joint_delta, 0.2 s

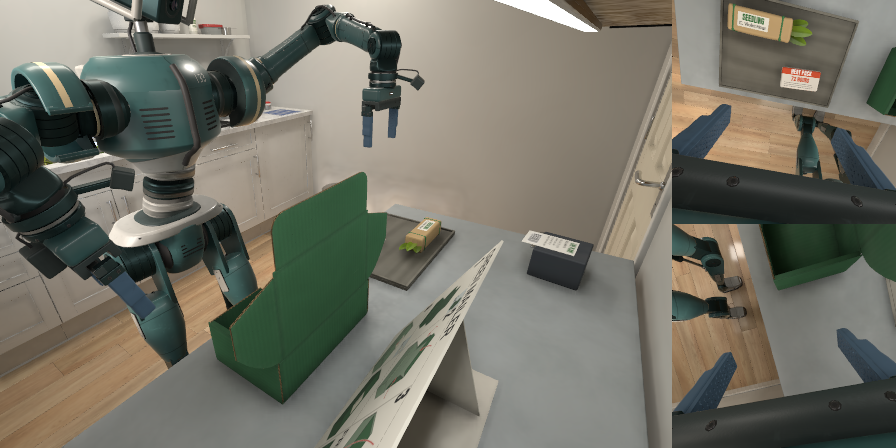R joints 67 72 -59 106 100 -90 -56, 425 -316 229, 2 31 -95, 100 -2 1, 110. L joints -32 129 31 101 121 -77 29, 440 338 311, 0 0 -100, 0 -100 0, 110. Torso joints 486. Base. Camera 891 -452 517, -54 71 -45, 80 60 -1

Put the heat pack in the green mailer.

R501501500504499500503500 L502497499501499500499500 B519486511
